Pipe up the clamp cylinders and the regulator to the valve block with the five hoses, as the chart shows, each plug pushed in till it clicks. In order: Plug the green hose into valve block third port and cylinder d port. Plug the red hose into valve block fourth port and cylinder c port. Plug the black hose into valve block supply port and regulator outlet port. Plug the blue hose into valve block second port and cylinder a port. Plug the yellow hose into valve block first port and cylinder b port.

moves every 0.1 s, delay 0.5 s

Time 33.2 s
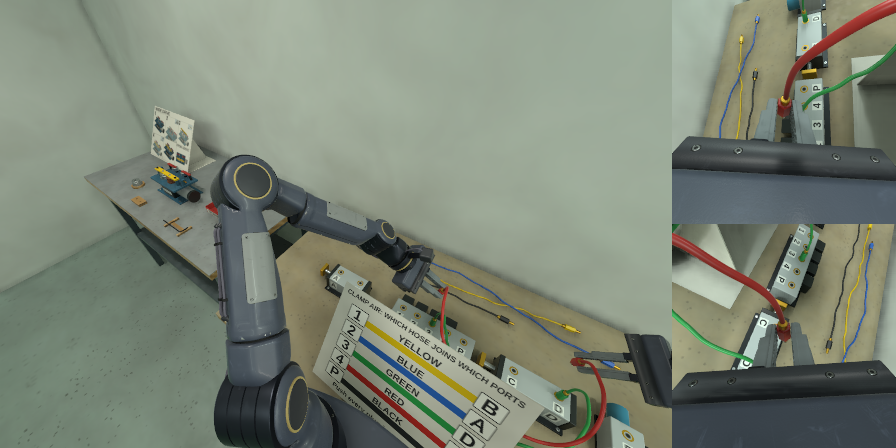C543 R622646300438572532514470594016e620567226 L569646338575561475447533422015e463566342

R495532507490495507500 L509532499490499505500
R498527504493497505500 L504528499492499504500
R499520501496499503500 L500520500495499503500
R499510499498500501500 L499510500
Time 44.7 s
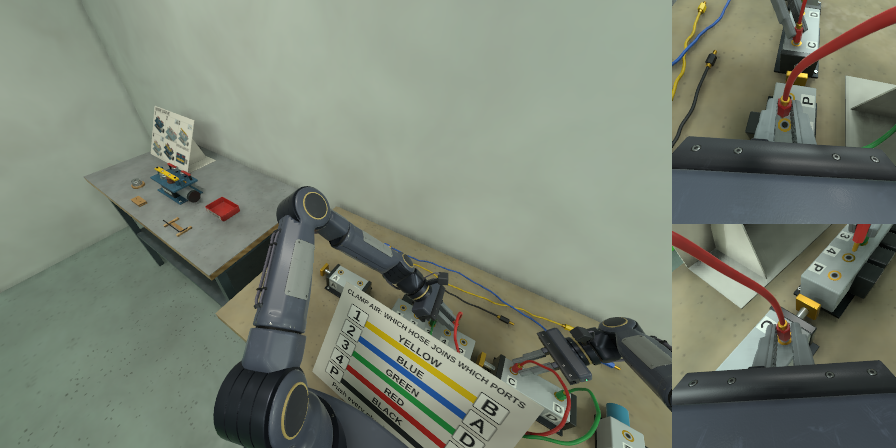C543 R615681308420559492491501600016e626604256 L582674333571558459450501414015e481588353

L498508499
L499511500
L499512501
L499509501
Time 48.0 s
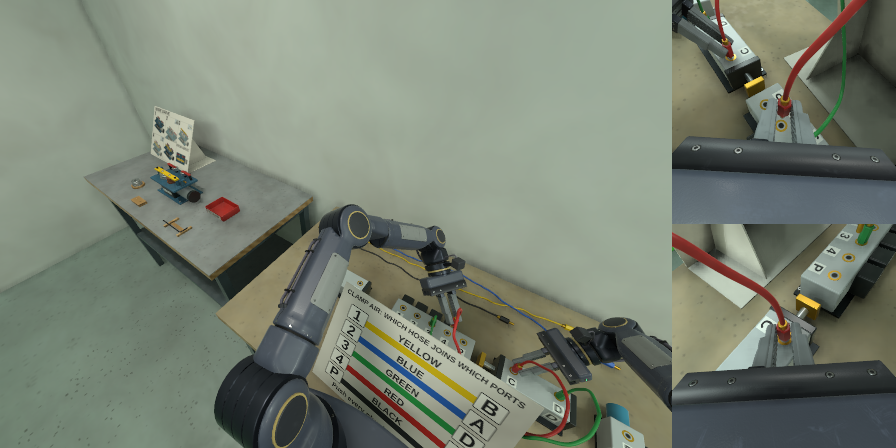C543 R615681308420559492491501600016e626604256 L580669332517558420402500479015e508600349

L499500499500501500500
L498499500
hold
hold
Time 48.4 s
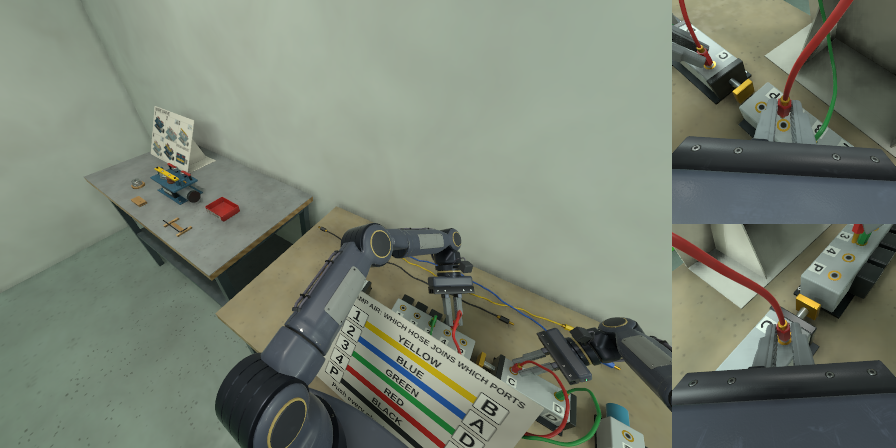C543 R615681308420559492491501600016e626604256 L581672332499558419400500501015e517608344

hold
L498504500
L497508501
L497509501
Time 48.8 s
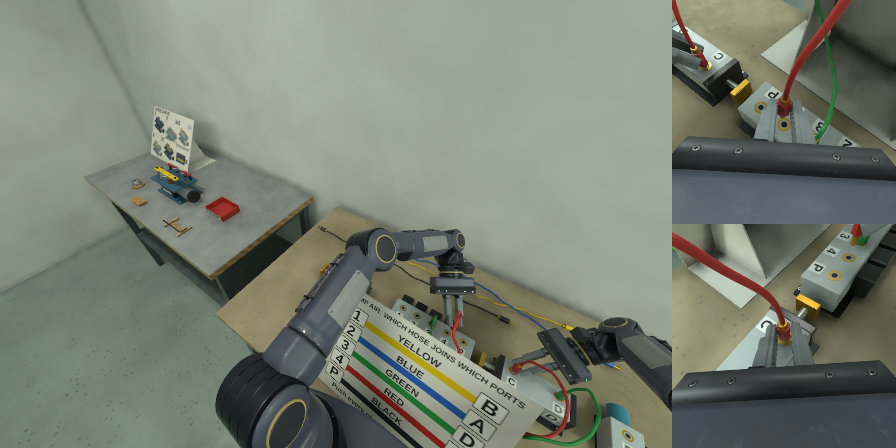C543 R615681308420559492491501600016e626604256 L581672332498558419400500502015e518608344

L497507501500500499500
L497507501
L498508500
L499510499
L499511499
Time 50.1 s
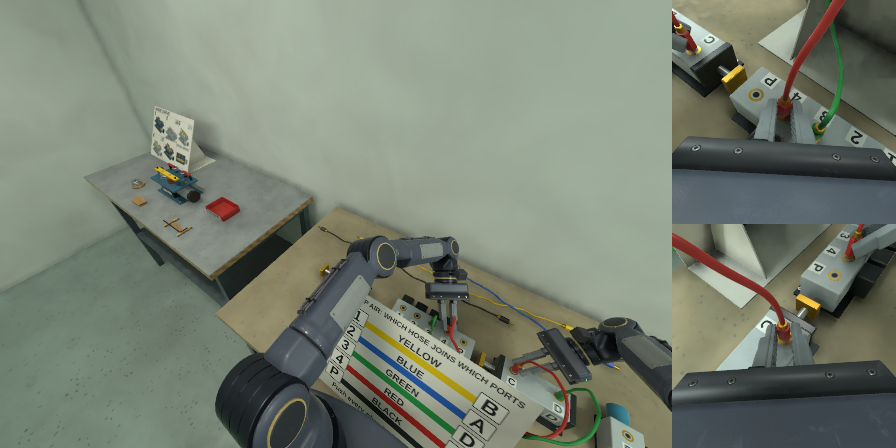C543 R615681308420559492491501600016e626604256 L580680333498557418400500502015e519614344

R499510500
R499505500 L500505499
R499500500 L500500499
R499499500 L499498499
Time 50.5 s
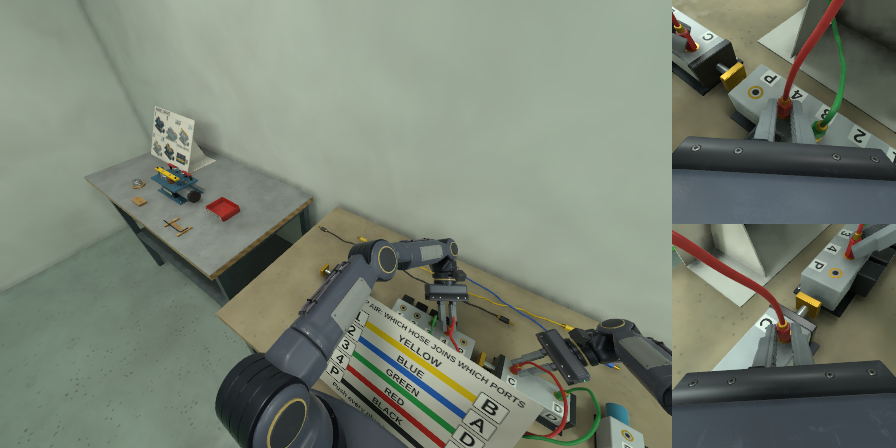C543 R616682308419558492491501600016e627607258 L580682333498557418400501502015e521617344

hold
hold
hold
hold
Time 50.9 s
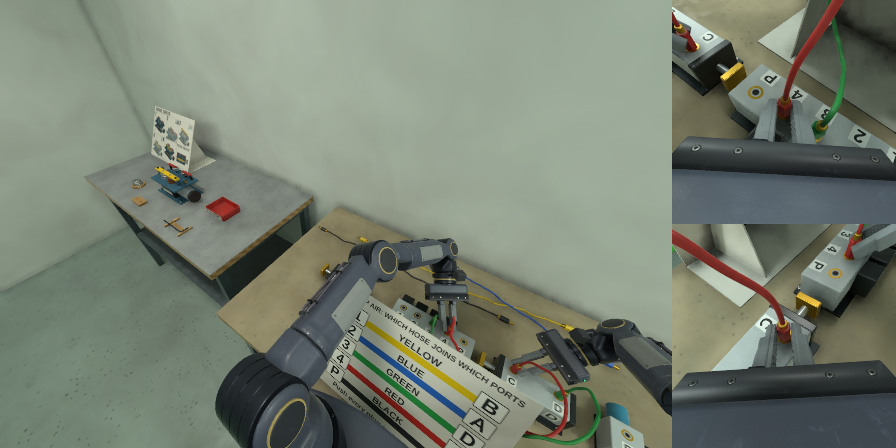C543 R616682308419559492491501600016e626606257 L580682333498557418400500502015e520616344

R499498500500500500514 L499498500500500500514
R499498500500500500510 L499498500500500500510
hold
L499499499
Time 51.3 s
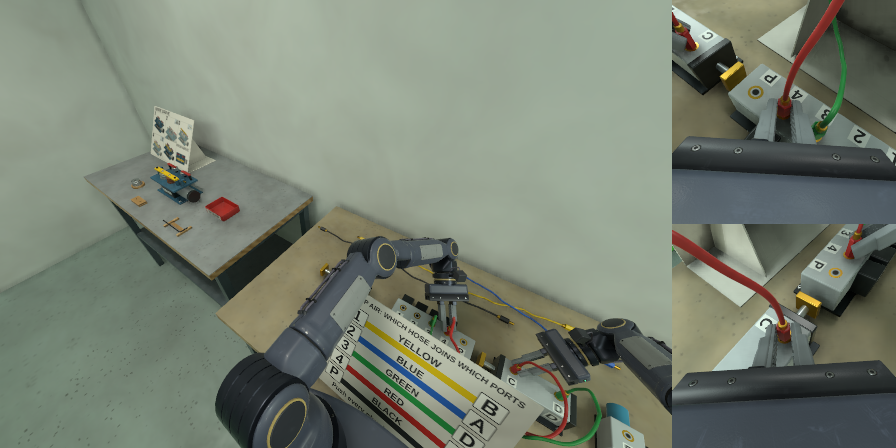C543 R615682308420559492491501600016e626605256 L580682332498558419400500502015e519615344

hold
R499500499
R503497499500501498500 L499497504501500500500
R510491500501501497500 L499491511503500500500
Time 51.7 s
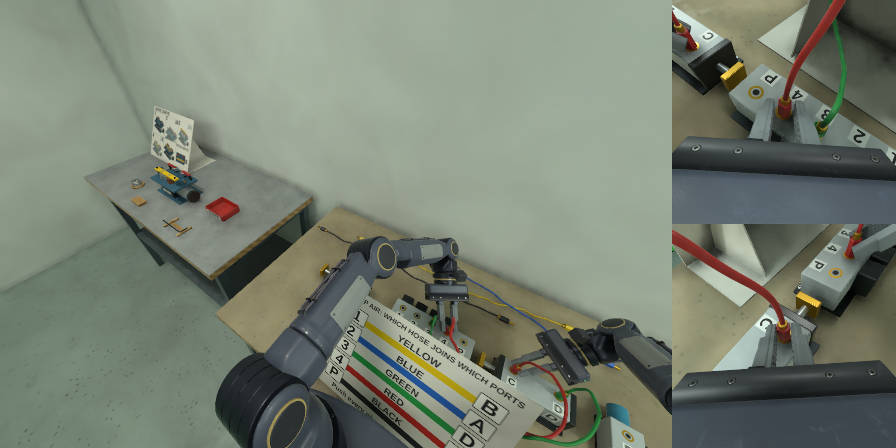C543 R615682308420559492491501600020e626605257 L580682332498558419400500502029e519615344

R517485503501500494500 L498486518505500500500
R521482507500501489500 L496482526508499500500
R518483511499503486500 L492484528509499501500
R510489515498504485500e493485506 L488490524508498501500
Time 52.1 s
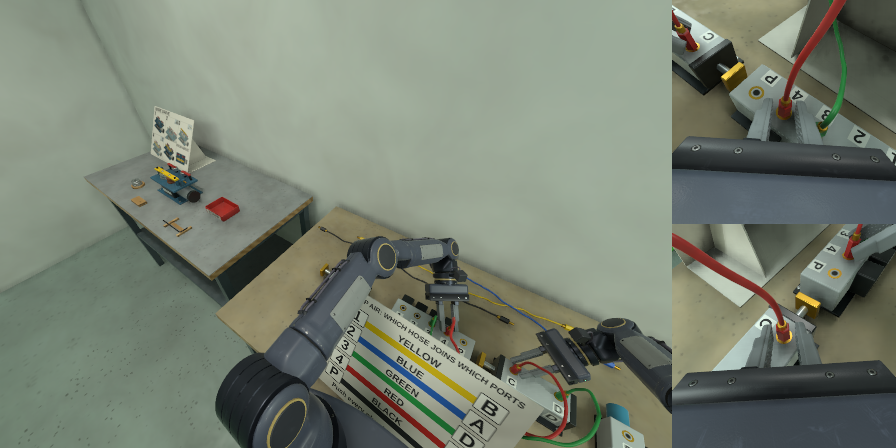C543 R616681308420560493492501600026e626604256 L580681333498558419400500502025e519615344

R504494517498504485500 L482495525509496502500
R501497514499504487500 L474498532513495504500
R500498511499503490500 L469498537515494505500
R499498511499503491500 L468498539515493504500
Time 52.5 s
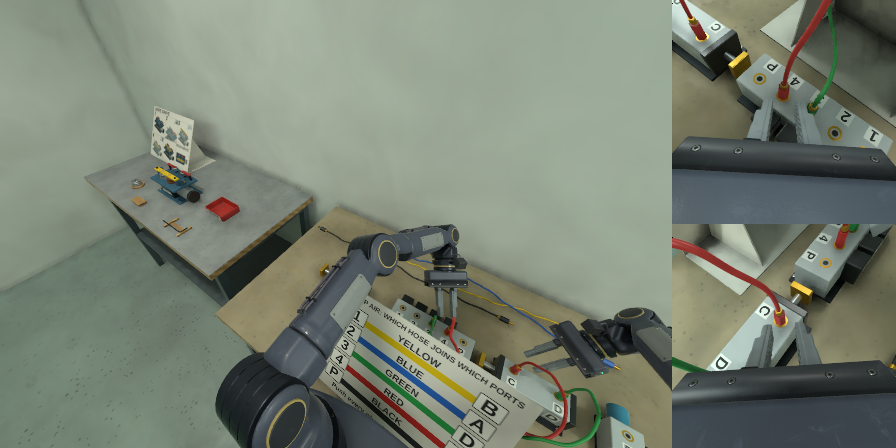C543 R625674312432573495495503600026e624598257 L578674345499568426400499501025e519610344

R499498513499504489504 L466498541516493504505e477480507
R499498514499505487500 L467498539516493505500
R499498516498505486500 L467498539516493505500
R500499517498505485500 L466499540516493505500
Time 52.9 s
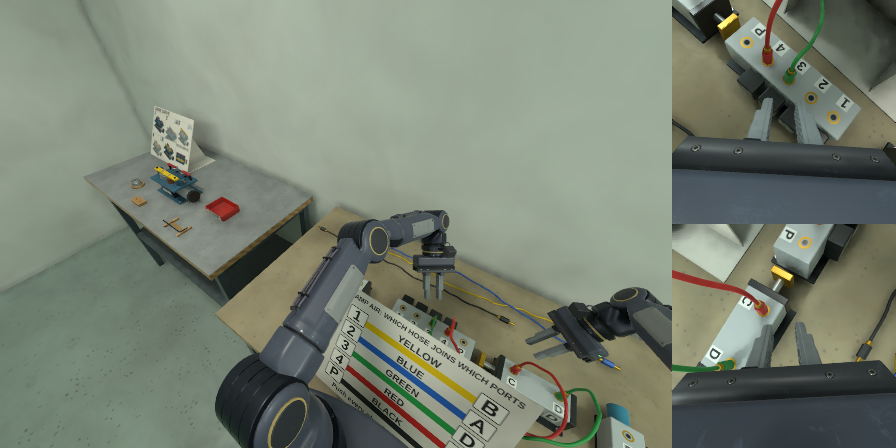C543 R626673317444583496500505600026e620591259 L569673357500579438400494493025e511600347

R499500517498505484500 L466501539516493505500
R499501517498505484500 L465501539516493505500
R499502517498505484500 L465502539516493505500
R499503516498505484500 L465503539516493505500
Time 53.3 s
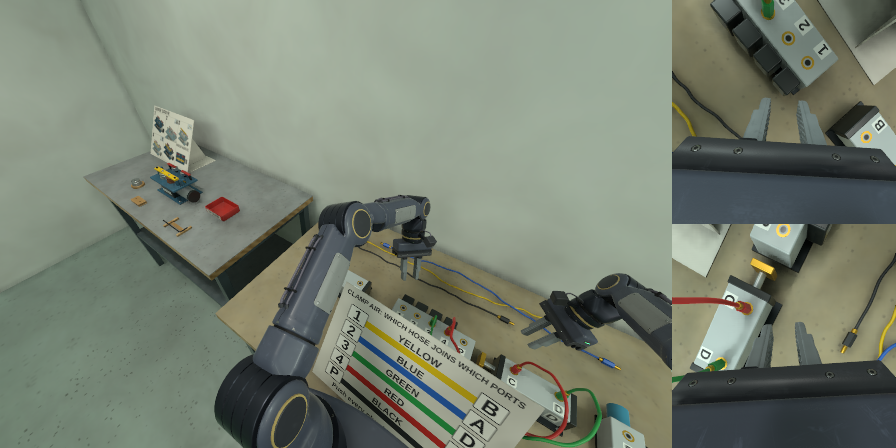C543 R626672324460592497508507599030e615585263 L554673376500591459402491480030e502591349

R499504515498505484500 L466503539516493505500
R499505515498506484500 L465503538516493505500
R499505515498506484500 L464504538516493504500
R499505514498505484500 L464505537516494504500
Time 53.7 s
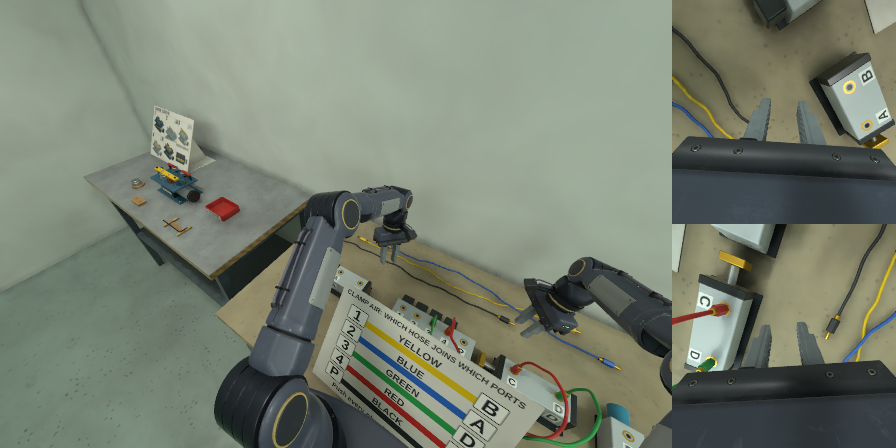C543 R626673332483598496518507598030e607580269 L539674393496598482406490468030e496585348

R498505514498505484500 L465506537516494505500e495505504
R498506514498505484500 L465505537516493505500
R498506514498505484500 L464505537516493505500
R499505514498505484500 L464505537517493505500
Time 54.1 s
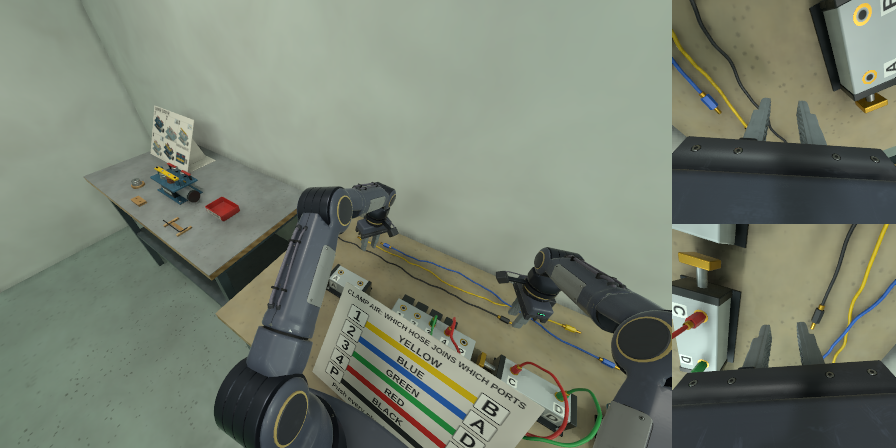C543 R626675339507600493528505596030e597580278 L524676411489599504411492455030e492582348

R499505513498505484500 L465505535516493505500
R498505512499505485500 L467504532515493505500
R498504510499504488500 L473503527513494504500
R500502506499502492500 L481502519509497502500
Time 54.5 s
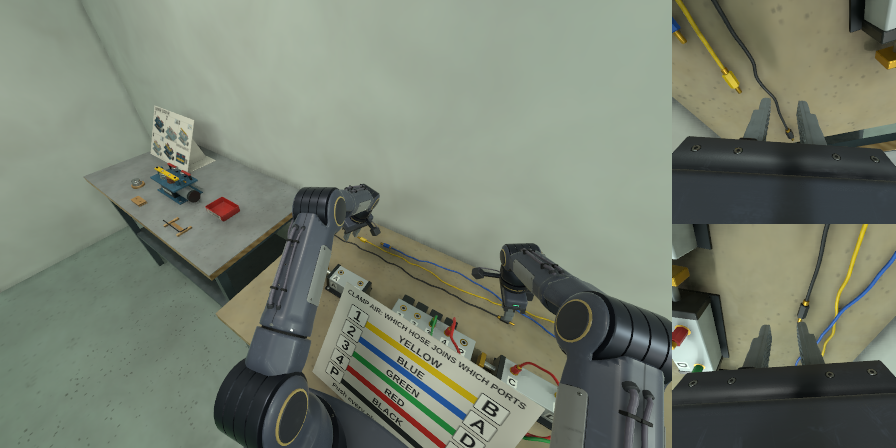C543 R625678345529595488536501593030e585585287 L508679427481595526416498445030e490585350

R500501503499501495500 L489500510506498501500
L496499503
hold
hold
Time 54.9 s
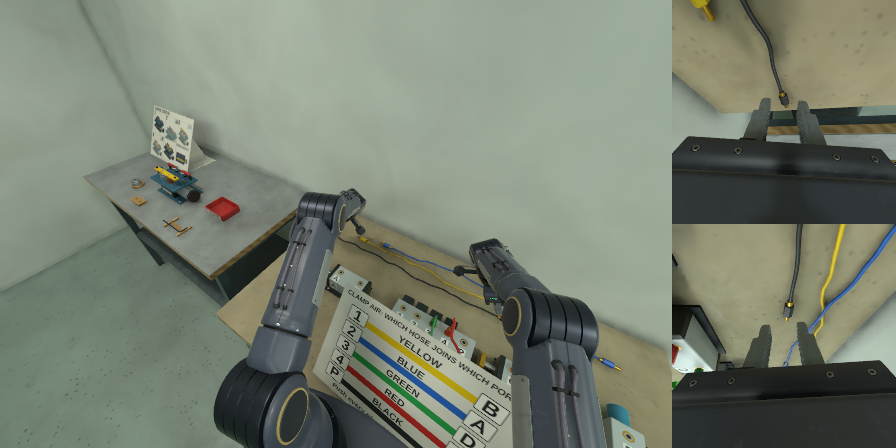C543 R625681351548586483542494591030e575594294 L494681442471585543422505437030e492590352

hold
hold
R500499498
L501498497
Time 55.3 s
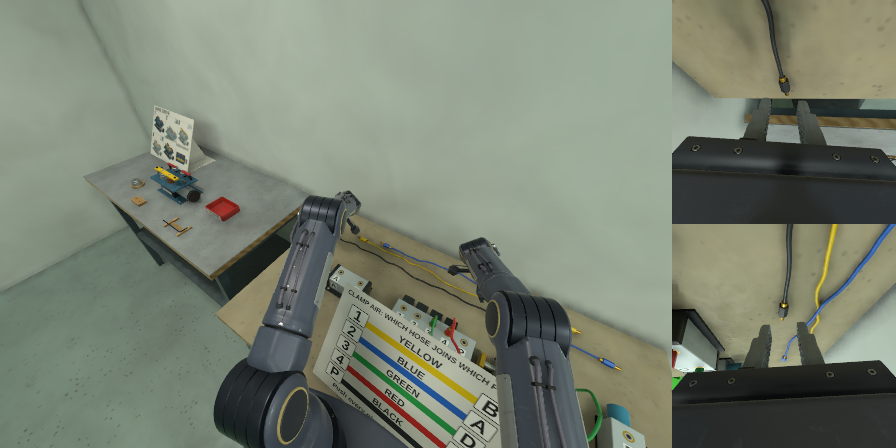C543 R625681353552584482543493590030e573597295 L491681445469583547423508436030e492592352

R501499497
L501498498
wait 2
R504506497 L498505502501500502500
R509514496 L496511505503499503500
R514522494 L493519509505498504500
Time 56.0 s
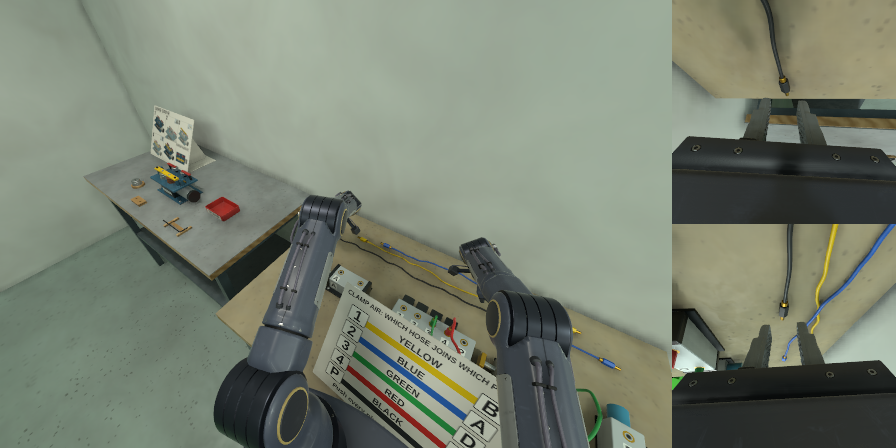C543 R625681352552584482543493590030e573597295 L491681445469583547423508436030e492592352

R517525492501500500500 L491523512506498505500
R515523493 L491523512505499504500
R513520494 L491520511504500503500
R510515495 L492514509
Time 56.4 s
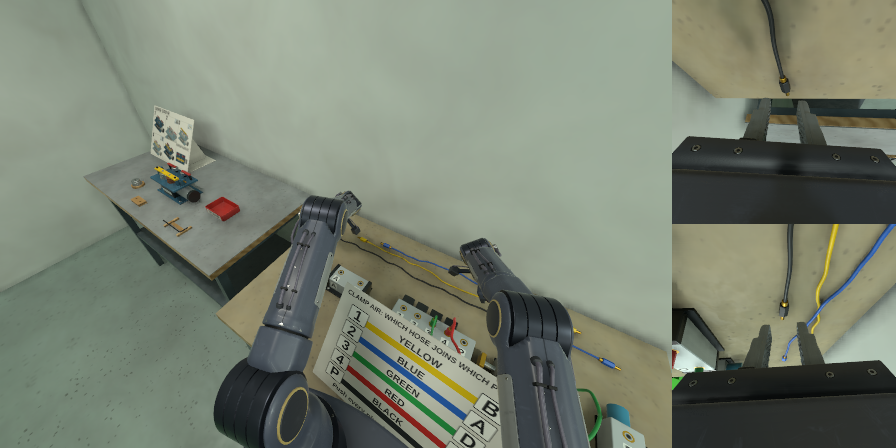C543 R626683352552584482543494590030e574599296 L491683446468582548423507436030e493595353

R507511495 L493511507
R504505497
L499501499
R499499498500500500470 L499500499
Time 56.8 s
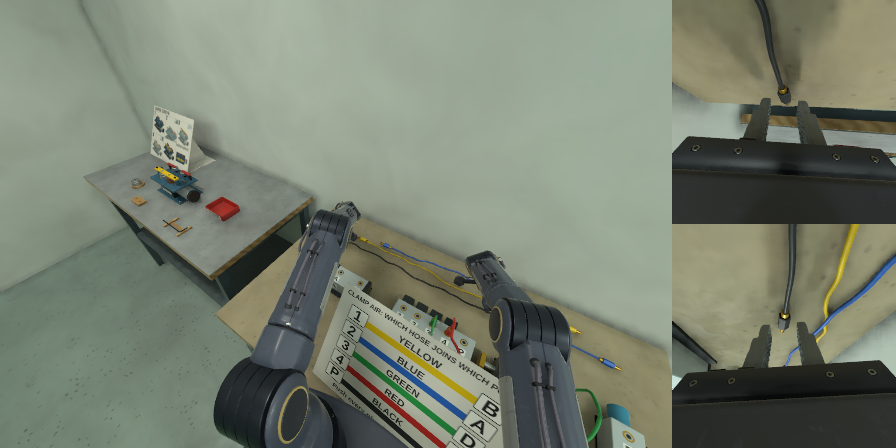C543 R632694350551584482543493590030e578606296 L487693452462576553424507435030e495609355

L500499499
hold
hold
hold
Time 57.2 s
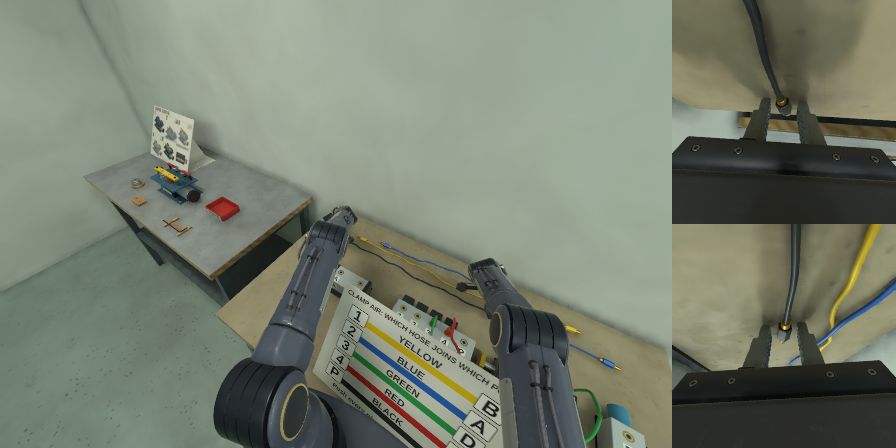C543 R635698349552584482543493590030e579609296 L485697454461575553424507435030e494614356

hold
R501500498500500500507 L500499499
R502500498500500500492 L499500500500500500469
R502500498500500500492
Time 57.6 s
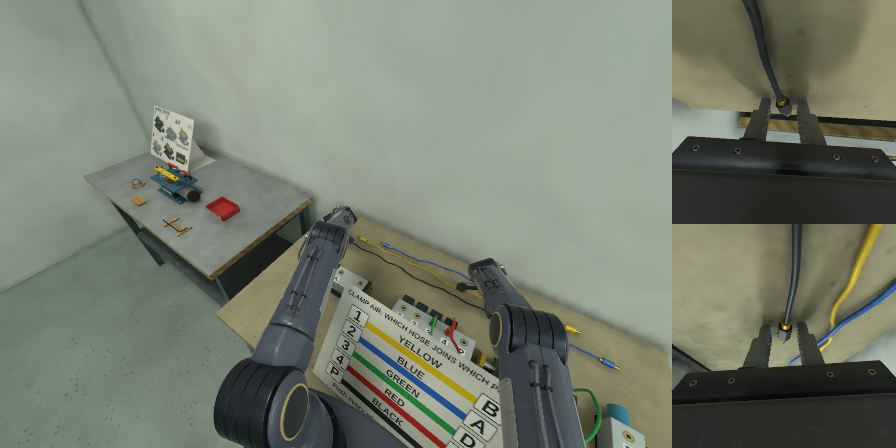C543 R635697349552584482543493590018e579608296 L485697454461575553424507435030e494614356

R501500498500500500492
R500500499500500500478
hold
hold
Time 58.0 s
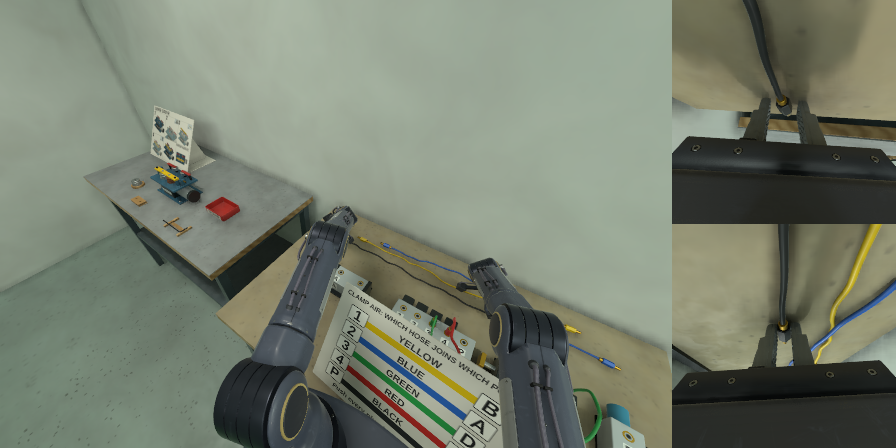C543 R635697349552584482543493590016e579609296 L485697455461575553424507435030e494615356

R500498499 L499498498
R500491499501500500500 L500491497
R498481498502500501500 L501480496499500498500
R493468499505499505500 L504467492497500494500
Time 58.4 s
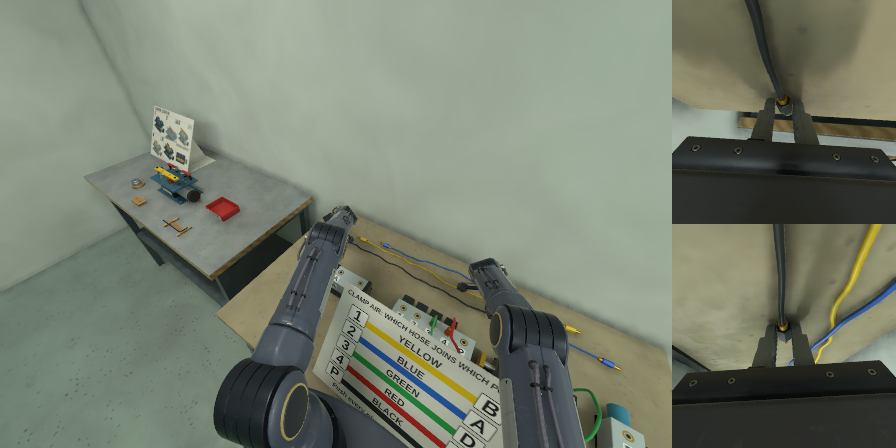C543 R635698349552584482543493590016e580609296 L485697455461575553424507435016e493615356

R489461498508498509500 L507461485494501490500
R493462493509497512500 L514463479493502488500
R500467486510497513500 L521468474492502488500
R508471481511498513500 L527473469492501488500
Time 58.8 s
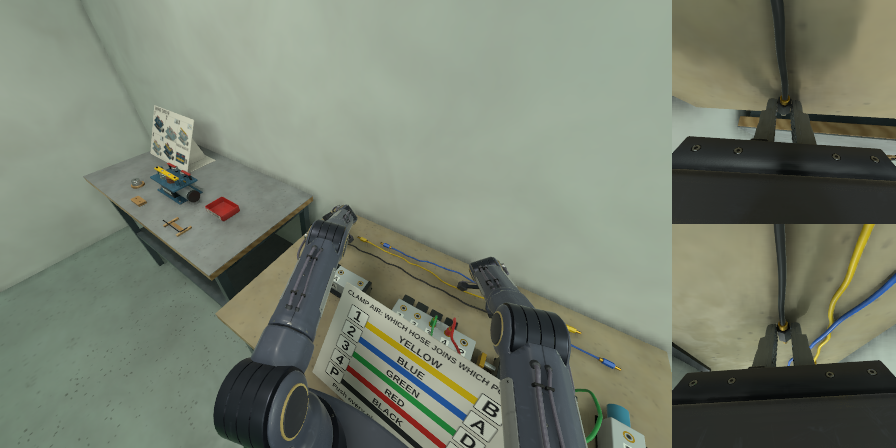C543 R635694348551584483543492590016e579605295 L485693454462576553424507435015e493610355

R511477478510498511500 L530477466492501488500
R512481479508498510500 L530480466492502488500
R511484482507498508500 L528482468493502489500
R508488486505498506500 L522487475495501492500
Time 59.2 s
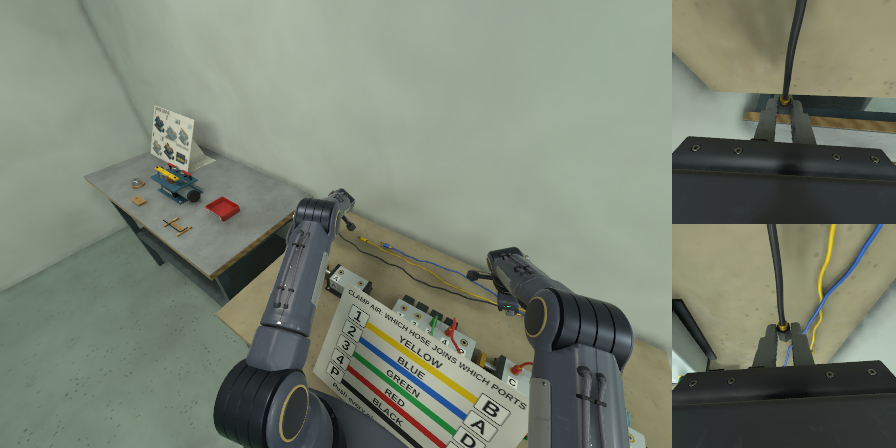C543 R632678346537593496541487590016e585582286 L491678446477586546424513436015e487590352

R505492490504499505500 L515490483496500494500
R503496495 L507495491
hold
hold
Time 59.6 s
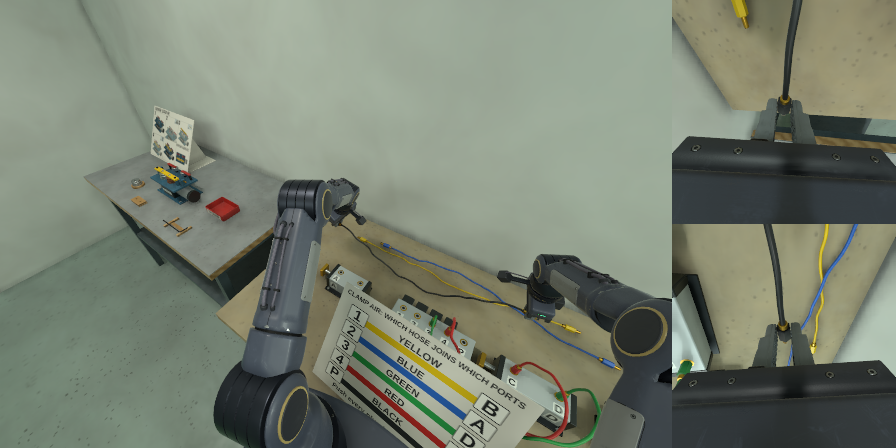C543 R637669338523597510540481590016e595570272 L503670433493593536426520436015e483576347

hold
hold
hold
hold
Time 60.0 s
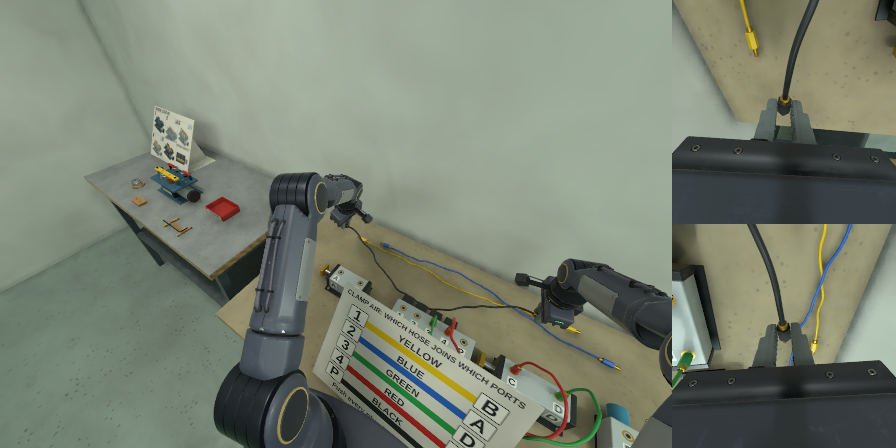C543 R639667336519597514540480589016e598568268 L507667428498594533427521435015e481573346

hold
hold
L500499499
hold
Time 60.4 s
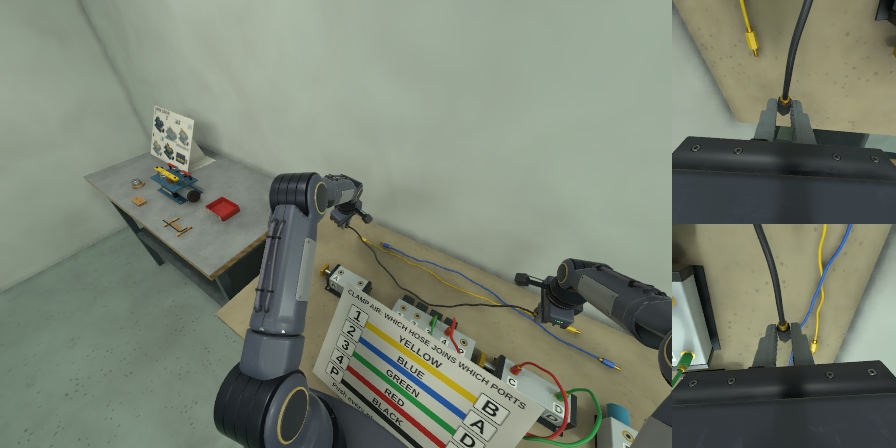C543 R639667336519597513540480589016e598568268 L507667428498594533427521435015e481573346

hold
hold
hold
R503495493502500502500 L506495491499501497500
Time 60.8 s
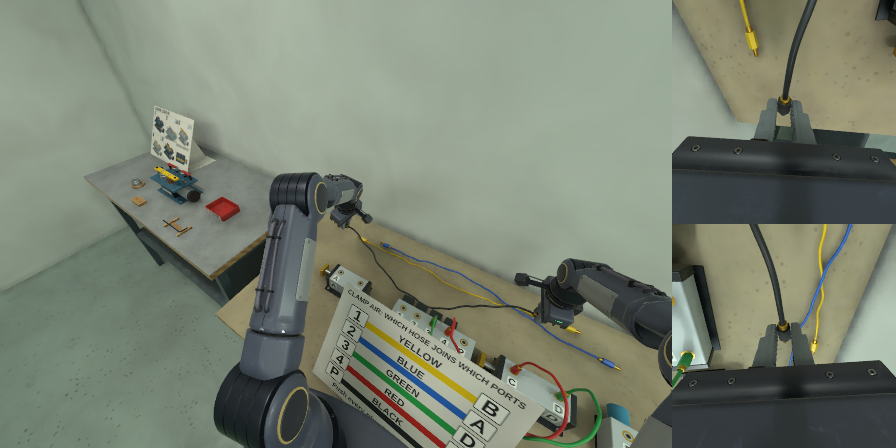C543 R639667336519597513540480589016e598568268 L507667428498594533427521435015e481573346

R507491487504499504500 L514491482497501494500
R511485480507498507500 L522485472495501492500
R514482474508498510500 L529482464493502490500
R516480471509498511500 L533479461492502488500e486485490
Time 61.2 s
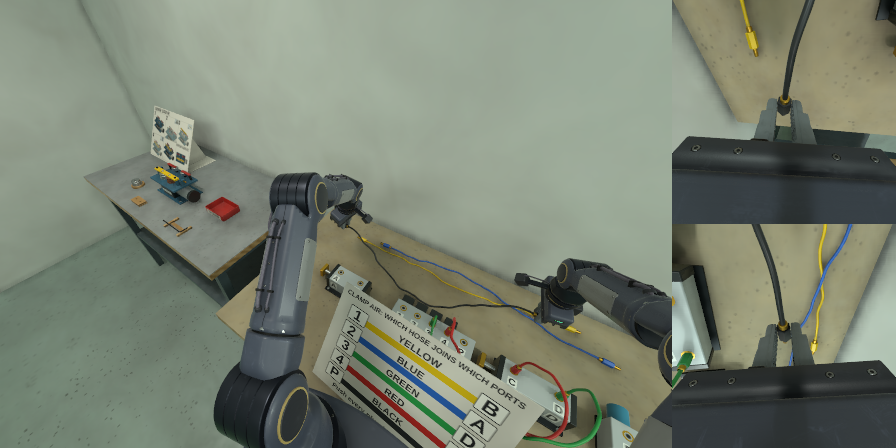C543 R639667336519597513540480589016e598568268 L507667428498594533427521435015e482573346

R517479471509497511500 L534479459491502487500
R516478471509497511500 L534479459491502487500
R517478471509498511500 L534479459492502487500
R517478470510498511500 L534479458492502487500
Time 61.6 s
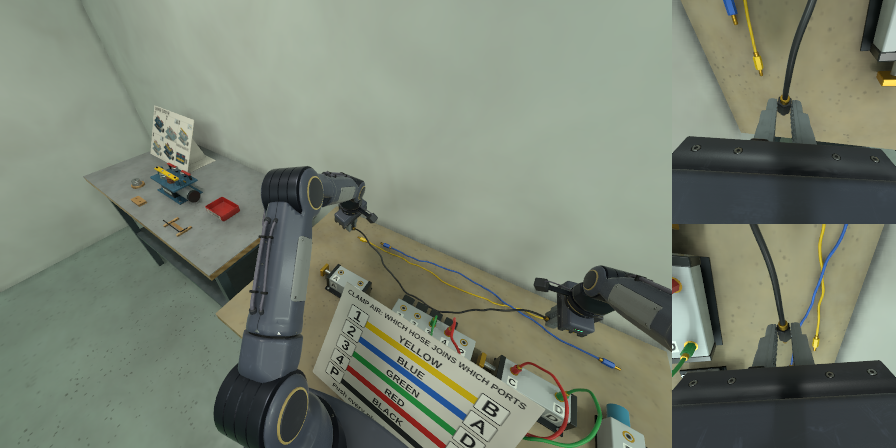C543 R643662328509597522541476588015e605564256 L516662418510596526428525435015e478567342

R516479470510498511500 L533479458491503488500
R515480470509498511500 L532480458491504488500
R514481469509497511500 L532482457492505489500
R513483469509497510500e512511474 L531484456492506490500
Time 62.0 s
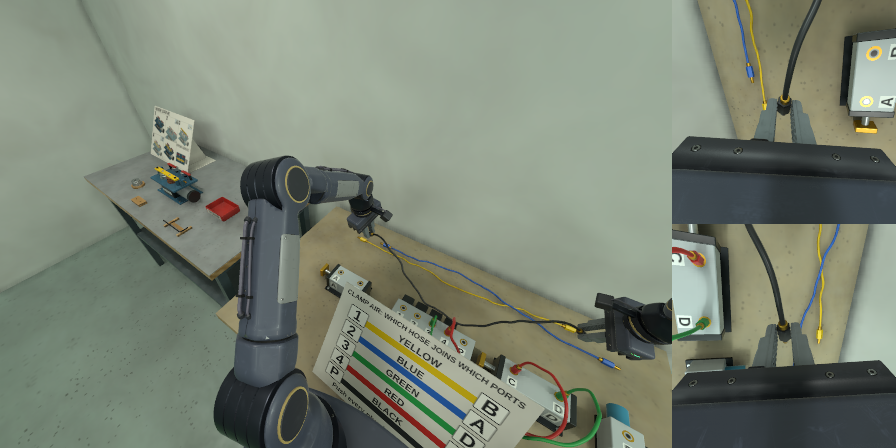C543 R651653316492593536542471586015e613563238 L532653400529595514432531434015e473560336

R512485467509498510500 L530485454492507490500
R510489465509498511500 L528488453492509491500e496502501
R507492465509498511500 L526492452493511493500e499504504
R504496466508499510500 L524497452494514495500
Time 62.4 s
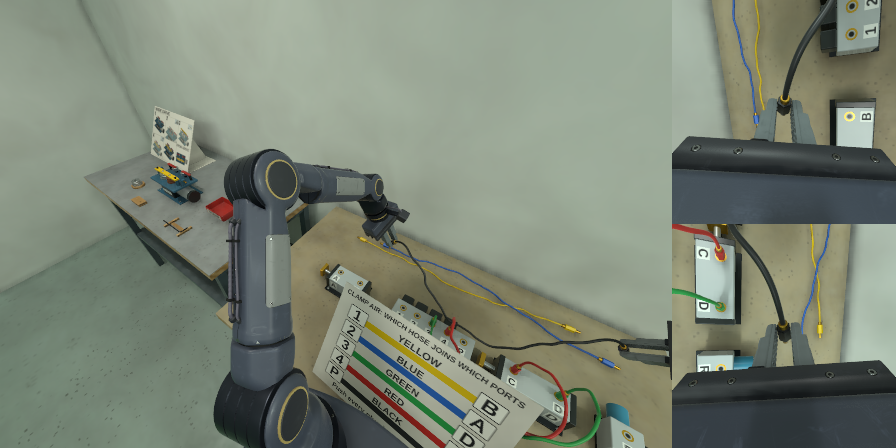C543 R658644303476584548544466583015e618565225 L546645382545589501434534433015e469556333

R502500465507499509500 L522500451495517496500
R501506468506499509500 L519505453495518498500
R500509473504499509500 L519509458495518500500
R498511481502500509500 L519512465494517502500
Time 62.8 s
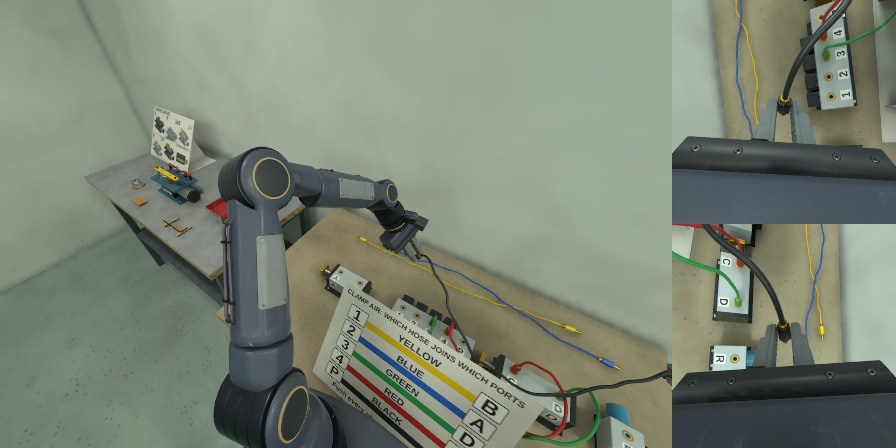C543 R663639288462572558547461579015e622570214 L559640362555582484430536439015e468556332

R498514486500501508500 L519514470494517504500
R498516493498501508500 L520516475493516505500
R498517498496501508500 L520519480492515506500
R498514502496501507500 L520520485492515507500
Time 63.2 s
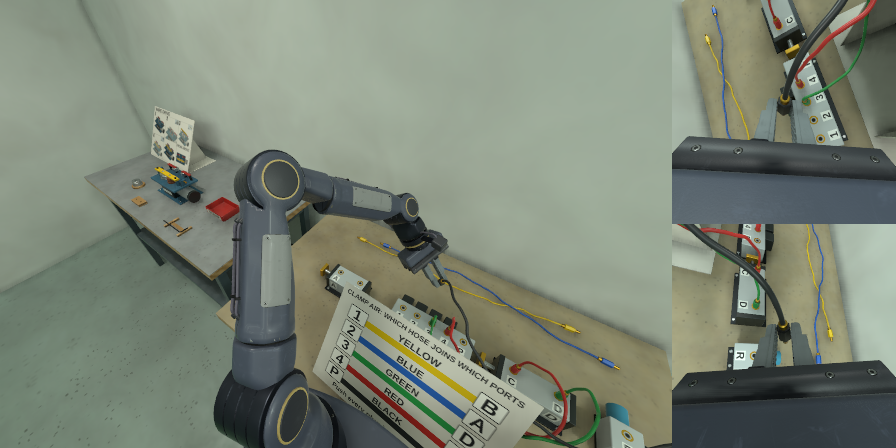C543 R664641274452561564552461576015e625576207 L569642342551578464417534456015e474560337

R498512503496501505500 L521520488492514507500
R498519506494502507500 L521523490492514508500
R498528510492503510500 L519525491491513508500
R498535510491502510500 L515529493491510508500
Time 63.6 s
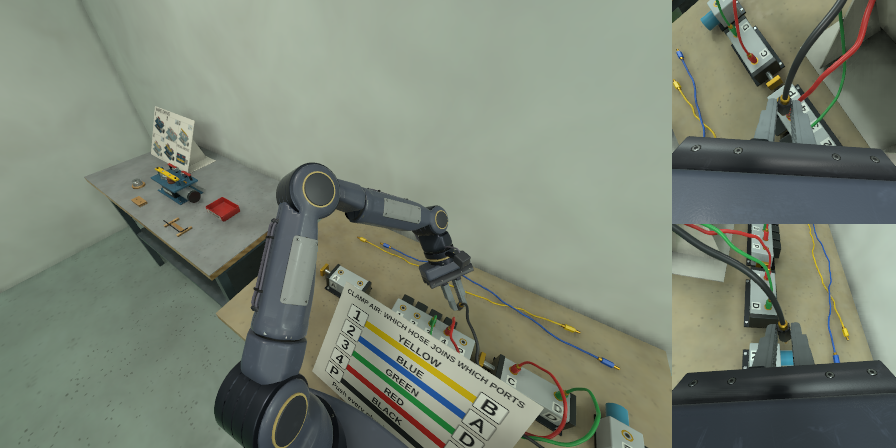C543 R663648271446556563558470576015e629582207 L578649330533577445406523475015e491570342

R498536508491501508500 L510532496491506507500
R498529504492501506500 L504528499493503505500
R499520502495501504500 L500520500495501503500
R499510500 L498510500
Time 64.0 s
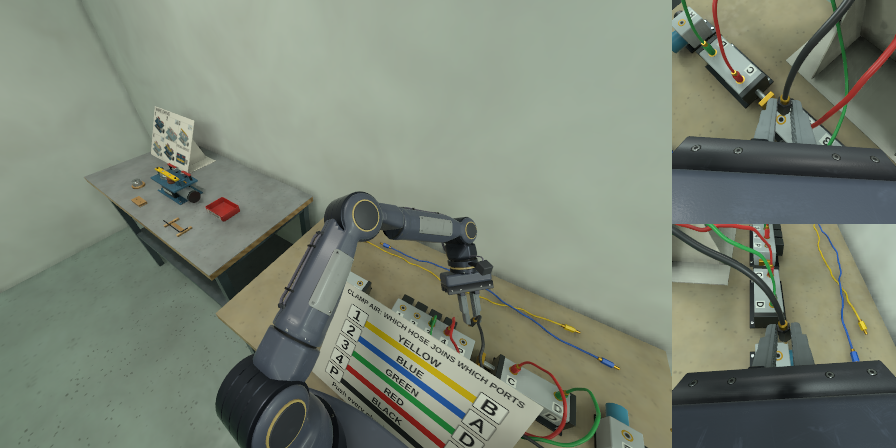C543 R663657273441554560563484576015e632590212 L588660326511571430401509494015e512589343

R498502500499500500500
hold
hold
hold
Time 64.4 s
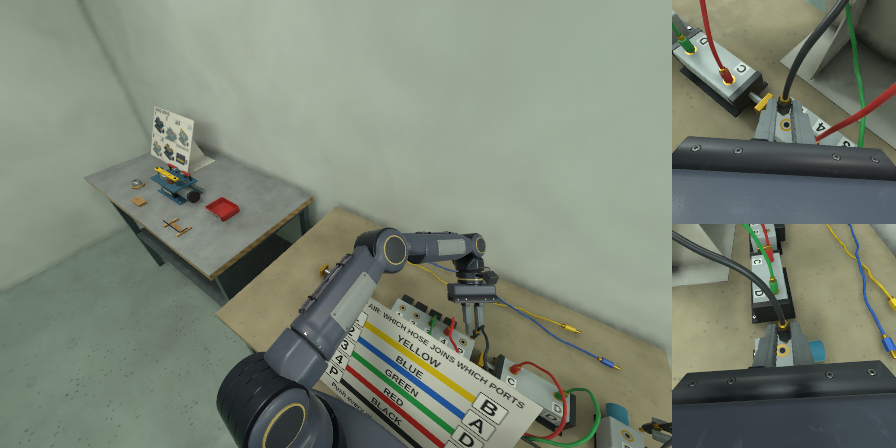C543 R663671276436554554565500576015e635602218 L591672325500563422400500500015e523607340

hold
hold
R498499501 L498499501
hold
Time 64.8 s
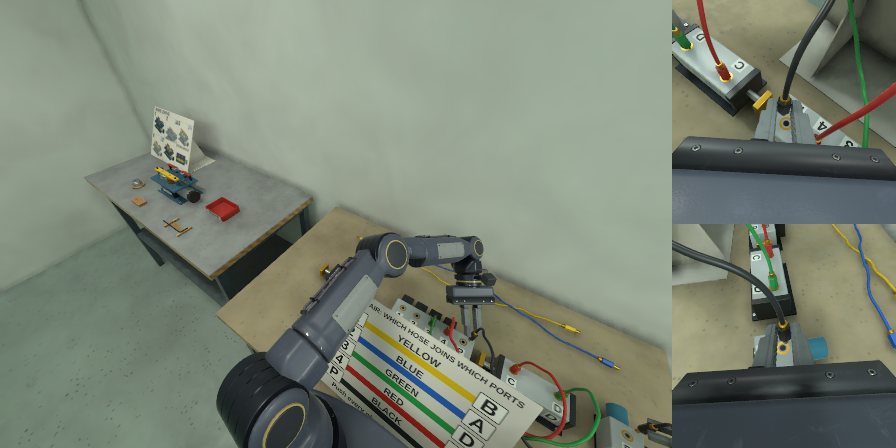C543 R663672276436555554565500576015e635602218 L591673325500563422400501500015e523608340

L498499500500500501500
L499499499
hold
R498500499 L497502500500500499500
R497504497500500501500 L495506501
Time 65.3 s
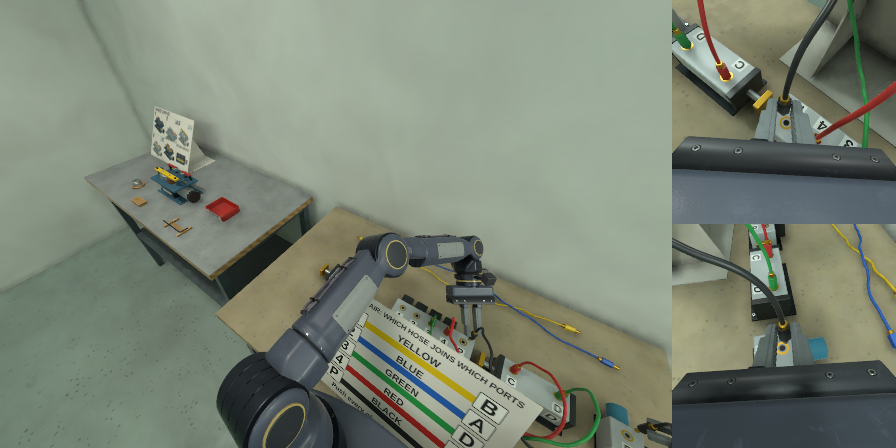C543 R663672276436555554565500576015e635602219 L590673325500563422400500500015e523608340

R496506496501500502500 L494509502499500498500
R496506496 L495508502
R497506497 L496507501
R498507498 L498507500
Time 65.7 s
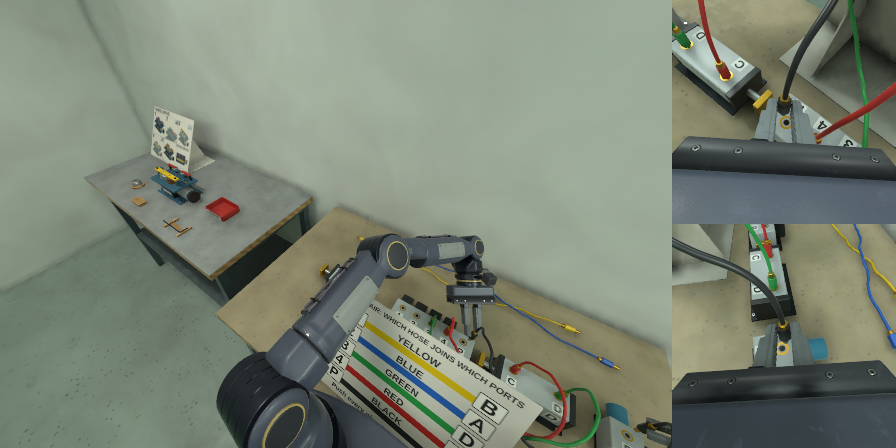C543 R663672276436555554565500576015e635602219 L590673325500563422400500500015e523608340

R499509499 L498509500
R499510500 L498511500
R498508500 L498509500
L499505499
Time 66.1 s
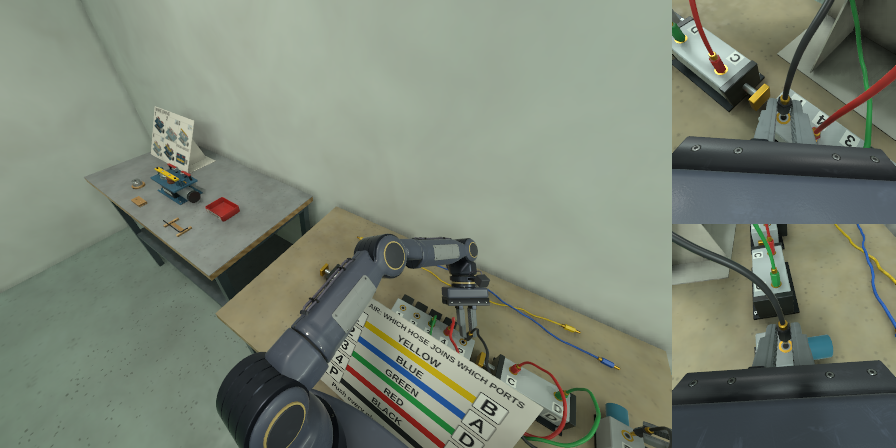C543 R662675275435553554565500576015e636605218 L589677326501562422400502500015e522610341

hold
hold
R498504500 L499505499
R498508500 L499509499
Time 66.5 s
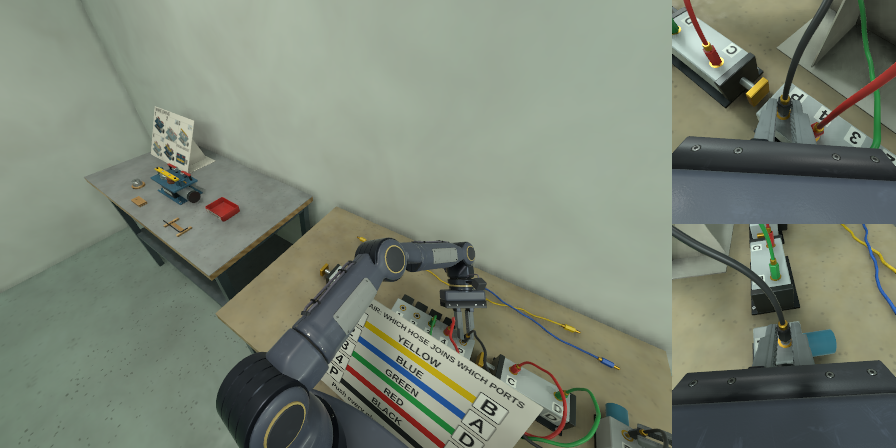C543 R662679275435553555565500576015e636608218 L589681326501562422400502500015e523613341

R499510500 L499511499
R498512500 L499513499
L499510499
hold
